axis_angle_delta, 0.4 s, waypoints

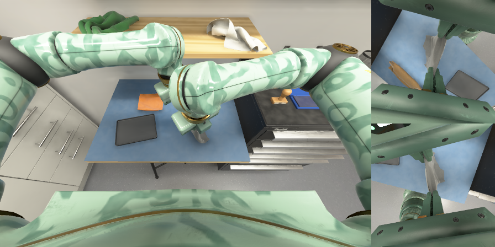R 333 -31 1039, 25 -6 -97, 49 -86 18, 3. L 412 10 1040, 4 -18 -98, -48 86 -18, 3. Base. Head 0 58. Camera 127 0 1381, 53 0 -85, 0 -100 0

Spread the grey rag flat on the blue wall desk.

right position: 1.1 -1.4 2.3; rotation: -0.18 -0.15 0.97 12.5; gripper: 0.6
left position: 0.3 0.3 2.3; rotation: -0.19 -0.15 0.97 12.3; gripper: 0.0
base: 0.0 0.0 0.0
